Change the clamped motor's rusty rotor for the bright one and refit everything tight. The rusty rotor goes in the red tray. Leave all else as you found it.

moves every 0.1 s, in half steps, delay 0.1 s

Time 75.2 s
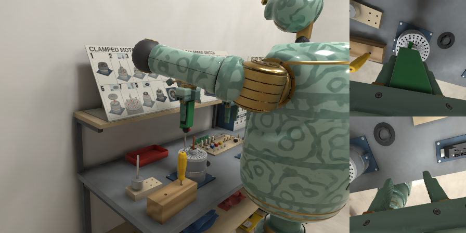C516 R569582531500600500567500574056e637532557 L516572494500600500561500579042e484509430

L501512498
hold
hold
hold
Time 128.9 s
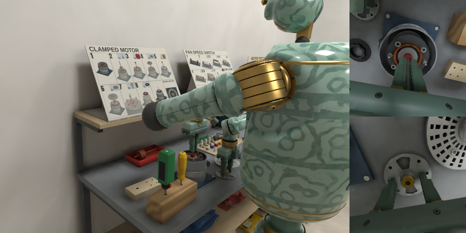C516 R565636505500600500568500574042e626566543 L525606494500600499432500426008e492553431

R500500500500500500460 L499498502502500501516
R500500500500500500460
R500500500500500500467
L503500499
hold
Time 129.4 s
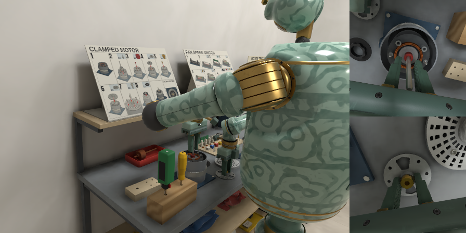C516 R565636506500600500568500574026e626566543 L525605495500600500432500426024e492552431

hold
hold
R500476500 L499470497499490497540
R498450499 L499442497497478497500
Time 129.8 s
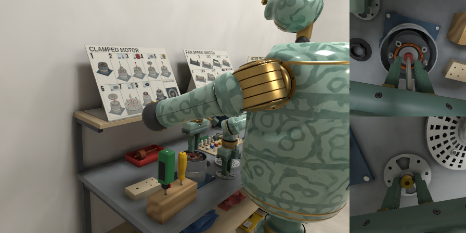C516 R565636506500600500568500574026e626566543 L525605495500600500433500426024e492553431

R491426497 L496426492495470496500
R482412496500502500500 L497428486493466495500
R469404493501502503500 L494430475493462495500e476446489
R461404490 L492434463493460495500
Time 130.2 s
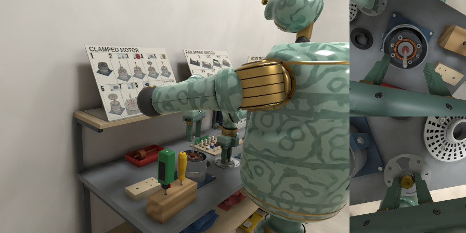C516 R562620505499600500568501573026e623560547 L525590493504600497451500413064e488542432

R455406488 L492438450493460495500
R452410487500500500500 L491446442492462497500
R445412487 L492452435492462497500
R442416485e432446494 L489460430494462498500
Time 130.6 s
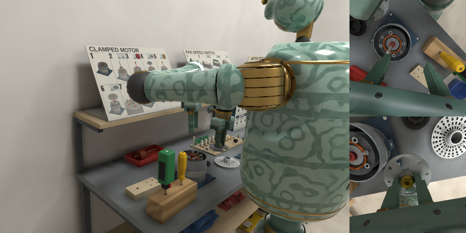C516 R553601503498600500568501573026e611549550 L523578482507600495478497403064e481530425

R435418481e426448486 L484468422496460501500
R430428477 L479476416495460502500
R421440471500500500500 L474486414495460502500
R420458469499498497500 L469496416495460502500
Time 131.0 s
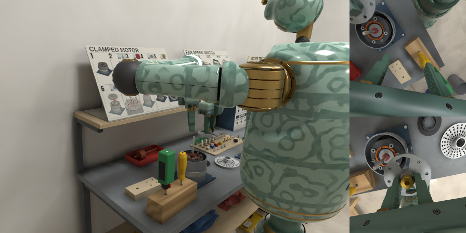C516 R539585499499600500568501573026e596538547 L520572466508600495506495400064e475522411

R433490474 L462508416497462503500
R454516481 L457516419498462506500
R478520490 L452524421499462508500
L449524424501462509500
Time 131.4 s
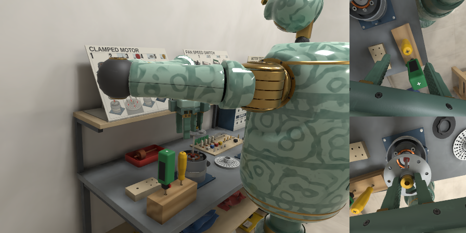C516 R526583493500600500568500574026e583535539 L511574449506600496534494406064e472520391

L451518429503462510500
L457510438503458510500
L474502461502436507500
L492498487501414504500
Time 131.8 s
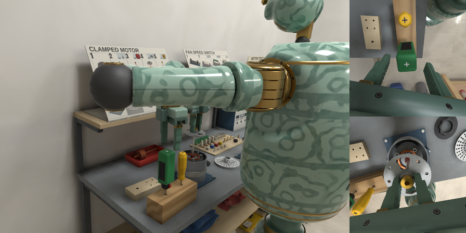C516 R526584493500600500568500574026e583536539 L501578435501600500561500421064e475522369

L500500500497402501500
L500500500497400501500
L501500498499398502500
L501498498500398500500
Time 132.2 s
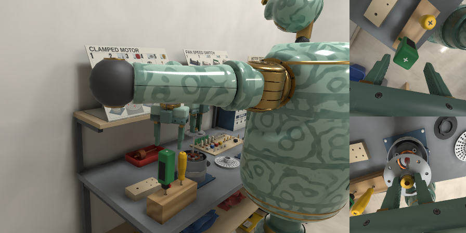C516 R526584494500600500568500574026e583536539 L501578434500600500598500480064e476519367

L502498501500398500500
L502498501500398500500
L500498500499398502500
L500500500497406501500
